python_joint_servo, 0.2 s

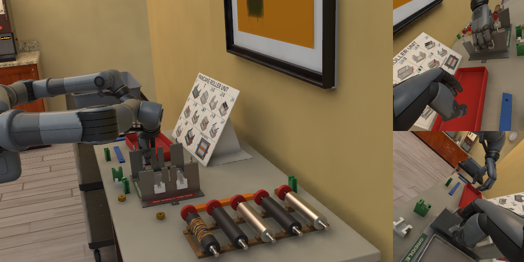R joints 81 57 -80 108 106 -43 -24, 539 3 66, 1 4 -100, 12 99 4, 11, tips 16 34 123, 25 62 124, 6 63 124, -15 78 121. L joints 37 78 -31 112 91 -59 -8, 579 258 105, 0 -1 -100, -70 72 0, 30, tips 17 -24 123, 26 -70 125, 6 -70 125, -15 -71 121. Torso joints 609. Base. Camera 142 -1558 666, 34 89 -31, 92 -38 -8
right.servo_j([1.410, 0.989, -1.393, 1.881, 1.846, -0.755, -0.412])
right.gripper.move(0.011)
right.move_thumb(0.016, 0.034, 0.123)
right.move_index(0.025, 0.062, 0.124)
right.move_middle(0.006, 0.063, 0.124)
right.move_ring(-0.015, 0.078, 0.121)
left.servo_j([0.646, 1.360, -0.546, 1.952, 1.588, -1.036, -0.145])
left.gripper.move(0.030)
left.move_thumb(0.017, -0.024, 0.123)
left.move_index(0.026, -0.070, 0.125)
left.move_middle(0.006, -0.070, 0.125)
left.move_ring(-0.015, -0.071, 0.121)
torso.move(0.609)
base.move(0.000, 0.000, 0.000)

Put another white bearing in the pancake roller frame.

right.servo_j([1.414, 0.986, -1.437, 1.879, 1.847, -0.708, -0.429])
right.gripper.move(0.000)
right.move_thumb(0.021, 0.056, 0.115)
right.move_index(0.024, 0.048, 0.119)
right.move_middle(0.006, 0.055, 0.121)
right.move_ring(-0.016, 0.078, 0.121)
left.servo_j([0.654, 1.365, -0.539, 1.953, 1.598, -1.046, -0.143])
left.move_thumb(0.017, -0.023, 0.123)
left.move_index(0.026, -0.069, 0.125)
left.move_ring(-0.015, -0.070, 0.121)
torso.move(0.603)
